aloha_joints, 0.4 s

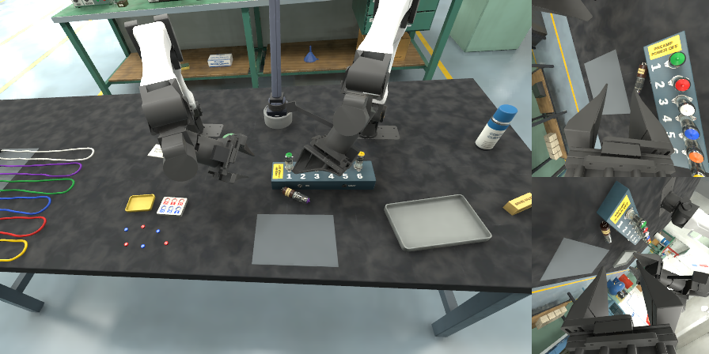R joints 24 25 78 65 38 -30, 361 -30 146, -22 77 -60, -79 23 57, 51. L joints 19 -8 121 37 71 86, 347 96 131, 32 -47 -82, -78 35 -51, 41. Camera 794 120 616, -64 -16 -75, -13 99 -10
[0.337, -0.132, 2.112, 0.651, 1.231, 1.492, 0.55, 0.427, 0.441, 1.363, 1.138, 0.658, -0.520, 0.68]

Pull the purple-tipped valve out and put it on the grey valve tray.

[0.311, 0.099, 1.840, 0.984, 1.231, 1.460, 0.55, 0.419, 0.446, 1.358, 1.157, 0.643, -0.538, 0.68]
